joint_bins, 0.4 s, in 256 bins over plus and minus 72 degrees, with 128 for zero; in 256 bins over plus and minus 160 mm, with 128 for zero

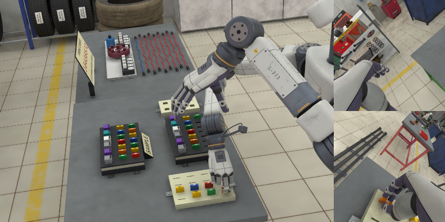R joints 79 30 -103 108 90 -41 -24, 411 25 896, 0 0 -100, -11 99 0, 7, tips 15 35 125, 23 57 126, 6 57 125, -10 41 66, -22 40 59. L joints 129 58 -82 96 92 -100 39, 500 304 1366, 0 0 -100, -100 0 0, 96, tips 15 12 123, 21 -106 124, 4 -106 125, -13 -107 122, -28 -104 102. Torso joints 735. Base. Camera 563 1287 1922, 2 -87 -49, -100 2 -8

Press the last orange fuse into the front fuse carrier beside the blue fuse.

128 128 128 128 128 128 128 0 130 138 123 128 125 126 128 126 125 128 128 126 129 128 126 128 128 128 128 128 128 128 255 128 128 128 128 128 128 128 128 128 128 128 128 128 128 128 128 128 128 128
